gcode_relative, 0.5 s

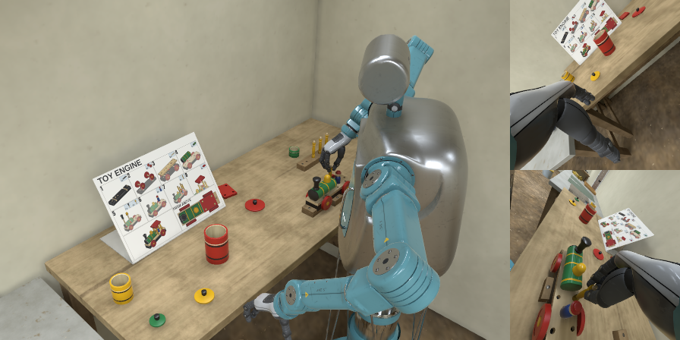R 215 -396 120, 6 4 -100, 84 53 7, 6, tips 15 35 124, 21 56 126, 4 55 125. L 285 376 108, 1 0 -100, -89 45 -1, 96, tips 15 12 123, 21 -106 124, 4 -106 125. Base. Camera 119 1194 1092, 20 -82 -53, -97 -23 -1

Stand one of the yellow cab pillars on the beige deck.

T1 G91 G1 X-0.1 Y0.2 Z-2.0 A0.0 B0.0 C0.0 S6.9
T1 M100 (thumb) -1.7 -7.5 1.7
T1 M100 (index) 0.4 7.4 1.4
T1 M100 (middle) 0.0 1.3 0.1
